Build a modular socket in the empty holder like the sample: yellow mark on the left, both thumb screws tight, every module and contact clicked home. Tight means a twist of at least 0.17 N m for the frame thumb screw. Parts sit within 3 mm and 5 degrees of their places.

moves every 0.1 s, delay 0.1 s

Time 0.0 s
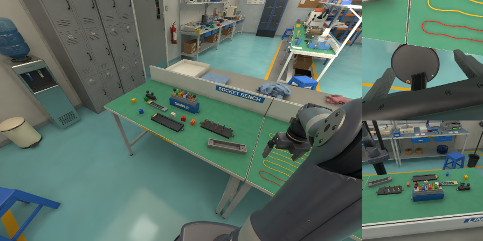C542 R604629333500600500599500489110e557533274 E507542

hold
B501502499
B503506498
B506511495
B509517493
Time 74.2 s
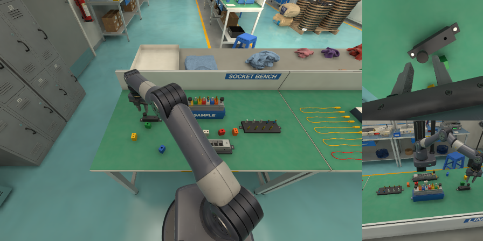C552 R442655390500600500597500475036e491575325 E500552

R501507499
R501515499500499500500
R501518499
R501517499
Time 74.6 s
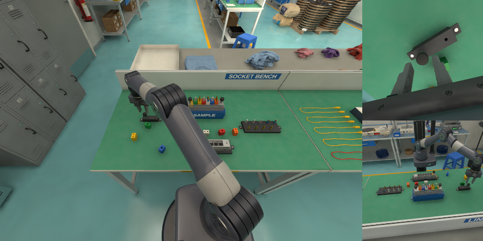C552 R442658390500600500597500475036e490576325 E500552

R501511499
R501506499500500500479
R501502499
hold
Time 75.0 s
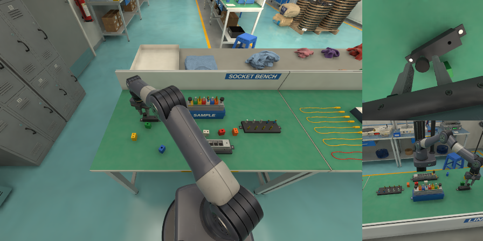C552 R442664390500600500597500476032e490578326 E500552

hold
R501497499
R501486499
R501474499500499500491
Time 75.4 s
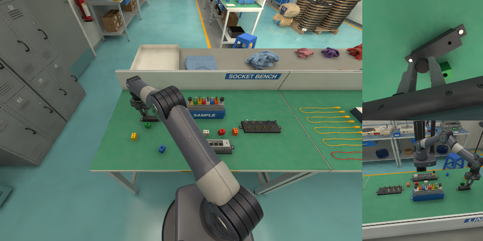C552 R442664390500600500597500476023e490578326 E500552

R504466498
R510465496500496500500
R525472489500485500500
R539483483500474500500
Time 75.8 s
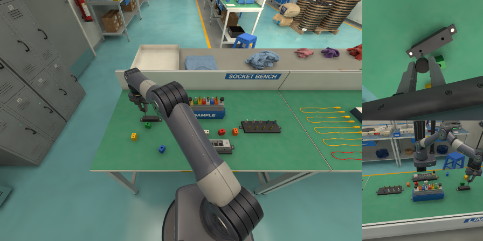C552 R444651390500600500598500479023e492572324 E500552

R549491479500469500500
R551497478500468500500
R553499477499467500500
R553499478499467500500
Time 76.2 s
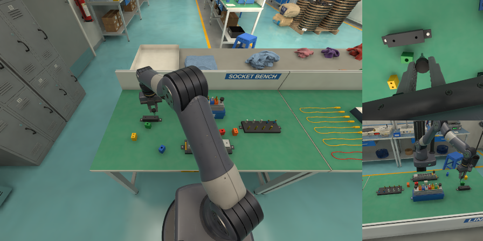C552 R463647382500600501598500522023e504554316 E500552

R552499478500467500500
R552499477500466500500
R552499478500466499500
R552499478500467499500
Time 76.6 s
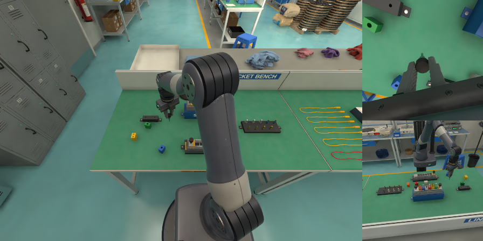C552 R485647372499600500575501566023e516543309 E500552

R551499478500467500500
R551500478500467500500
R552500479500467500500
R552499478500466499500
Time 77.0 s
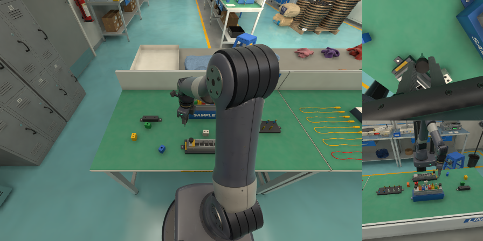C552 R508648363499600500534500594023e526536300 E500552

R552499478500466499500
R552500478500467499500
R552500478500467500500
R550499479500467500500
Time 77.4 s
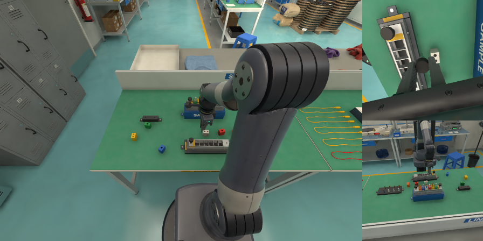C552 R531648354500600500485500599023e536532293 E500552

R550499480500467499500
R547500481500469499500
R540501483500474499500
R532503486500479500500
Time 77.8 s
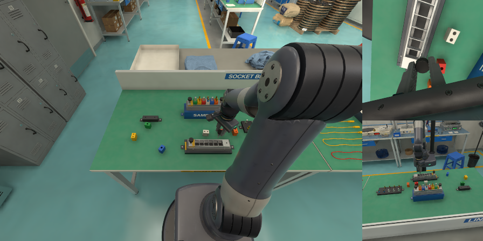C552 R552648345500600500441499581023e542530287 E500552

R521505492500486500500
R511507496499492499500
R504505498
hold
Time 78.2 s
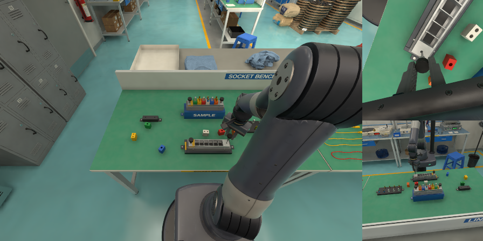C552 R561650341500600500424500565023e546530286 E500552

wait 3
R500500500
hold
R500500500
hold
hold
R500503500
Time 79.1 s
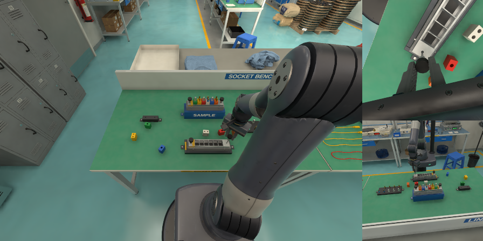C552 R561651341500600499424501565023e546530287 E500552

R499507499500500501500
R499508499
R500508499
R500509500
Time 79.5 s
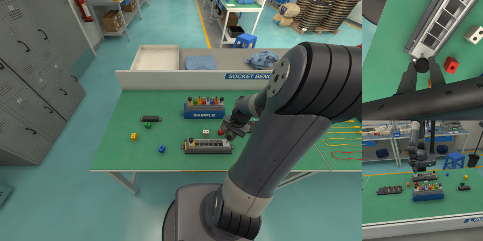C552 R561654341500600499424500565023e546531289 E500552

R500510500
R500509500
R500507500
R500505499
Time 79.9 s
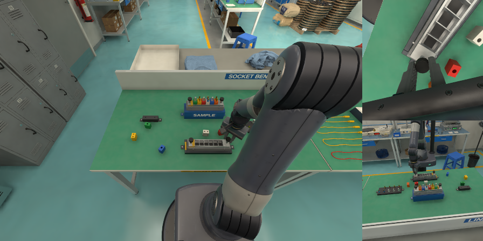C552 R561658341500600499424500565023e547532292 E500552

R500503499501504500500
R501502500500522500500
R501502500499542500500
R500502500500552499500
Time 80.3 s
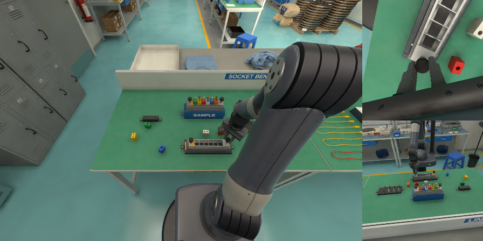C552 R561659341499600500440500580023e548533293 E500552

R500502500499554499500
R500502500499555499500
R500501500499554500500
R500501500500555500500
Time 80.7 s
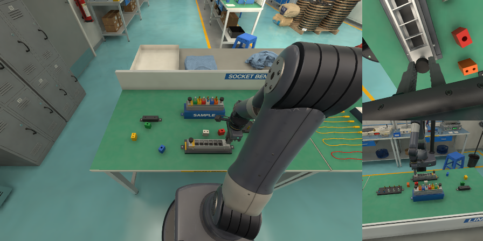C552 R561659341500600500516500599023e548533293 E500552

R500501500499554500500
R500501500499555500500
R500501500499555499500
R501501500499554500500
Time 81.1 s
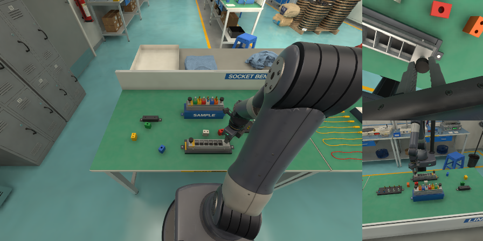C552 R561659341500600500583500556023e548533293 E500552

R501501500500554500500
R500501500500554500500
R500501500500554500500
R500501500500554499500
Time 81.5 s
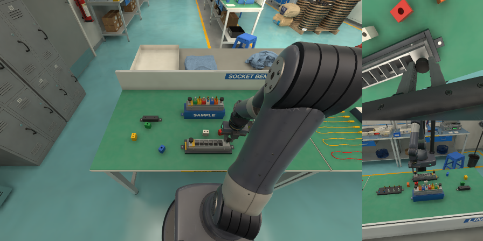C552 R561659341500600500598500480023e548533293 E500552

R500501500499554499500
R501501500499554500500
R501501500500555500500
R501501500500555499500
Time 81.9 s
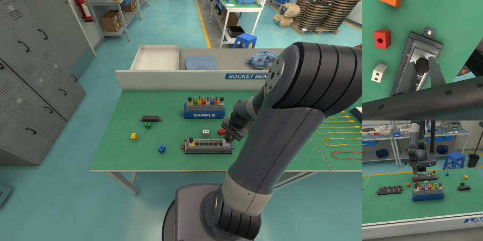C552 R561659341499600500554500416023e548533293 E500552

R501501500499555499500
R501501500499554499500
R501501500499554499500
R501501500499554499500
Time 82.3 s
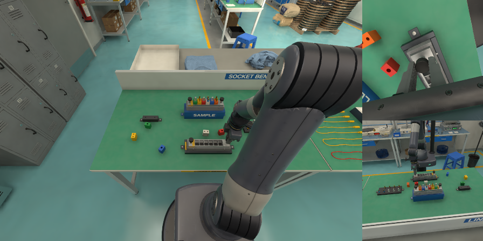C552 R561659341499600500476500403023e548533293 E500552

R501501500499554500500
R501501499499554500500
R500501499499550500500
R500501499499532500500
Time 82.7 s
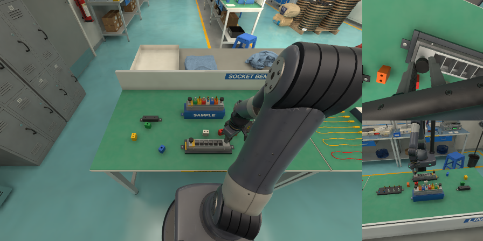C552 R561659341499600500414499449023e548533293 E500552

hold
R500501500500502500500
hold
hold
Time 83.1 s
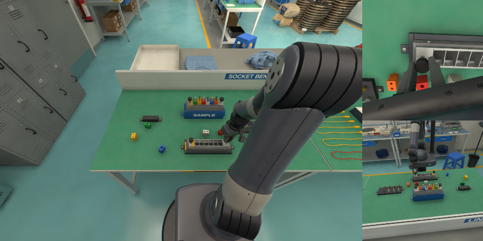C552 R561659341500600500406500466023e548533293 E500552

R500501500499500500510
R500501500499500500508
R501500500500500500500
R501499499
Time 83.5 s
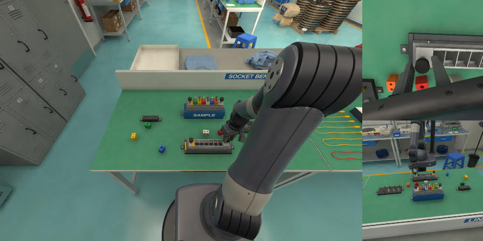C552 R561659341500600499406499466031e548533294 E500552

R500500499500499500500
R500500499500492500500
R500500499501483500500
R501500499501467500500
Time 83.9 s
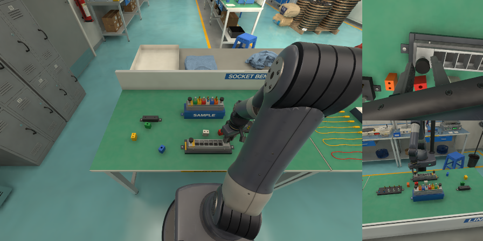C552 R561659341500600500409499459031e548533294 E500552

R501500499500453500500
R500500499500446500500
R500500499500446500500
R500499499500445500500
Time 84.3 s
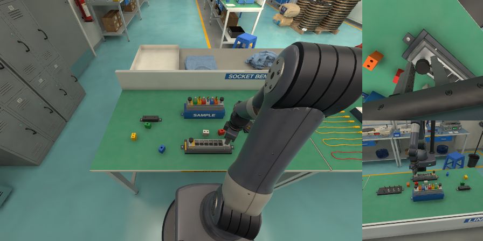C552 R561659341500600500456500410031e548533293 E500552

R500499500500445501500
R500500500500445501500
R500500500500446500500
R500500499500445500500
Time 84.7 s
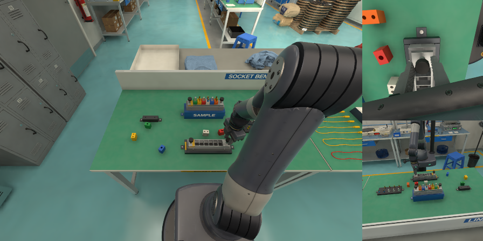C552 R561659341500600500536500407031e548533293 E500552

R500500499500446500500
R501500499500445500500
R500499500500446500500
R500499500500446501500
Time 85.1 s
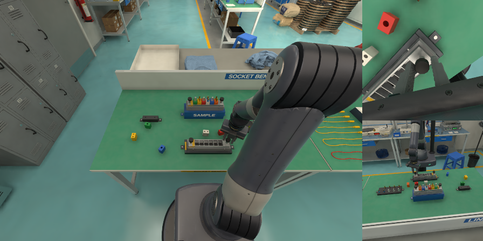C552 R561659341500600500593499462031e548533293 E500552

R500500500500445501500
R501500500500445500500
R500500499500445500500
R500500499500445500500
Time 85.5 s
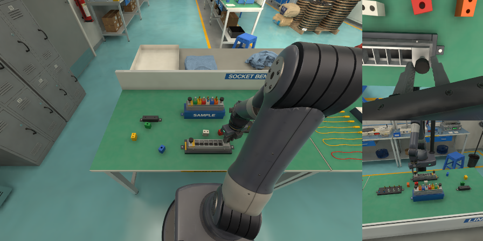C552 R561659341500600500590500543031e548533293 E500552

R500500500500446500500
R500499500500445500500
R500499500500445501500
R501500499500445501500
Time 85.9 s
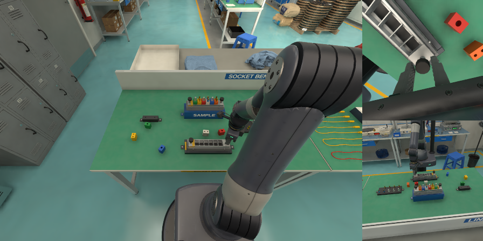C552 R561659341500600500530500595031e548533293 E500552

R501500499501446500500
R500500499501445500500
R500500500500447500500
R500500500500457500500
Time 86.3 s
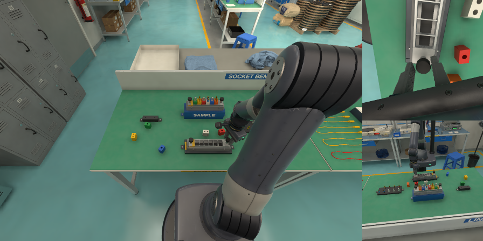C552 R561659341500600500452500588031e548533293 E500552

R500499500500471500500
R500499499500486500500
hold
hold
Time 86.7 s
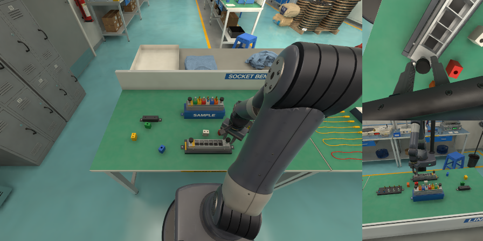C552 R561659341500600500424500565031e548533293 E500552

R500500500500500500484
hold
hold
hold
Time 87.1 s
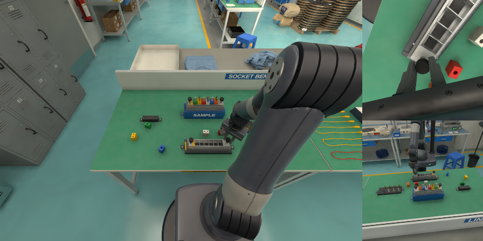C552 R561659341500600500424500565024e548533293 E500552

R501500499500504500500
R501500499500523500500
R501500499500542500500
R500500500500552500500
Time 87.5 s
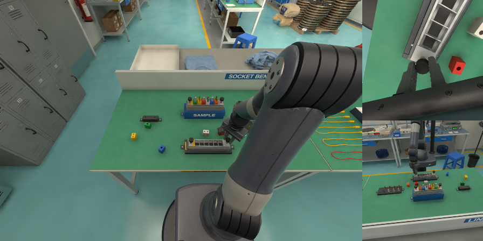C552 R561659341500600500440500580023e548533293 E500552

R501500499500554500500
R501500499500553500500
R501500499500553500500
R501500499500555500500
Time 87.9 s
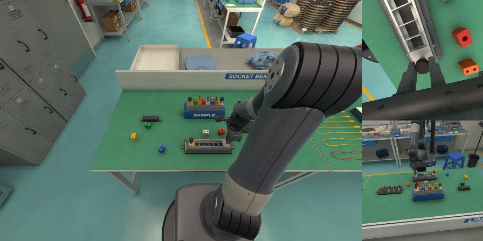C552 R561659341500600500516500599023e548533293 E500552

R501500499500554499500
R501500499500554499500
R501500499500554500500
R501499499500553500500
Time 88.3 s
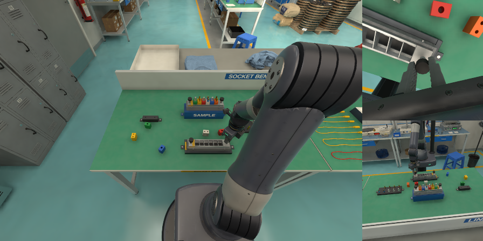C552 R561659341500600500583500556023e548533293 E500552

R500499499499553500500
R500499499499555500500
R500499499500554500500
R500499499500554500500
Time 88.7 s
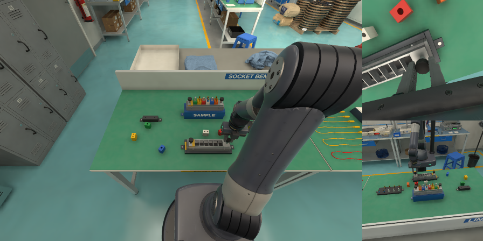C552 R561659341500600500598500479023e548533293 E500552

R500499499499553500500
R500499499499553500500
R500499499500553500500
R500499499500554500500
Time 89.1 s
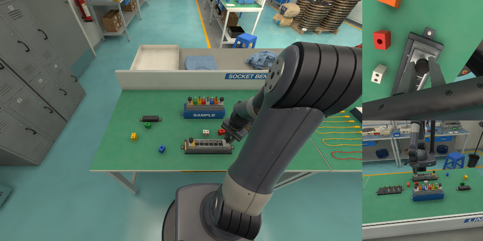C552 R561659341500600500554500416023e548533293 E500552

R500499499499554500500
R500499499499553500500
R500499499499554500500
R500499499499554500500
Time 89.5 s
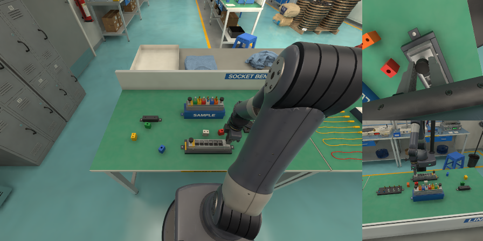C552 R561659341500600500476500403023e548533293 E500552

R500499499499554500500
R500499499499553500500
R500499499499550500500
R500499499499532500500
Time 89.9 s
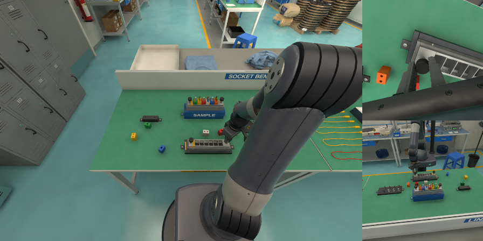C552 R561659341500600500414500450023e548533293 E500552

R500499499500511500500
hold
hold
R500499500500500500510
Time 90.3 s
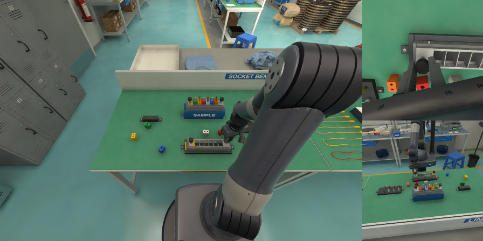C552 R561659341500600500406500467023e548533293 E500552

R500499500500500500508
hold
hold
R500500499500496500500
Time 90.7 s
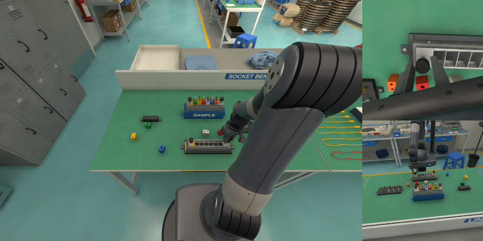C552 R561659341500600500406500467031e548533293 E500552

R500500499500477500500
R500500500500456500500
R501499500500447501500
R501499499500445501500
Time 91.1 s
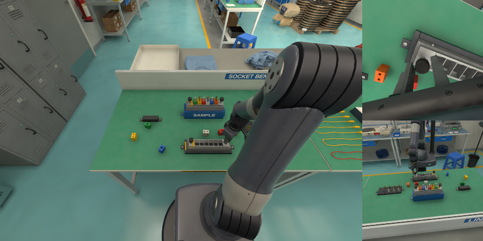C552 R561659341500600500430500429031e548533293 E500552

R500500499500445500500
R500500500500444500500
R500500500500444500500
R500500499500444500500
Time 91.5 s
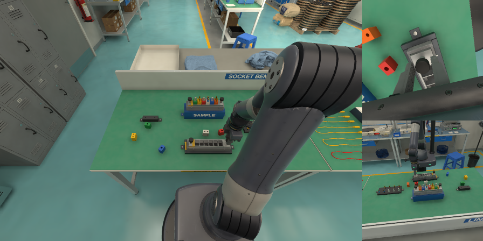C552 R561659341500600500505500400031e548533293 E500552

R500500499500445500500
R500499500500444501500
R501499500500444501500
R501500499500444500500
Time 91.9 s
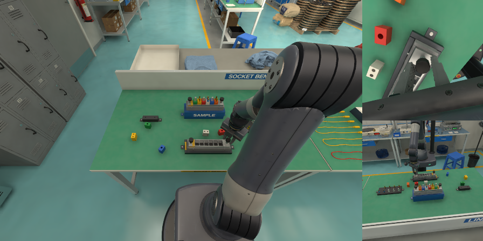C552 R561659341500600500577500437031e548533293 E500552

R500500499500444500500
R500500500500444500500
R500499500500444500500
R500499500500444500500
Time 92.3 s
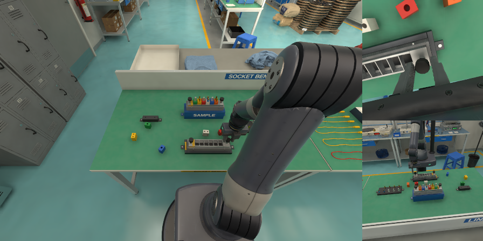C552 R561659341500600500599500515031e548533293 E500552

R500500499500444501500
R500500499500444501500
R500500500500444500500
R500500500501444500500
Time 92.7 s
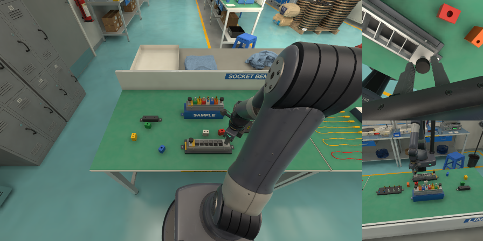C552 R561659341500600500556500583031e548533293 E500552

R501500500501443500500
R501499499500444500500
R500499499500445500500
R500500500500447500500
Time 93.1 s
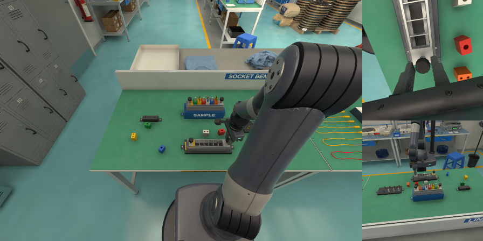C552 R561659341500600500475500597031e548533293 E500552

R500500500500456500500
R500500500500467500500
R500499499500482500500
hold
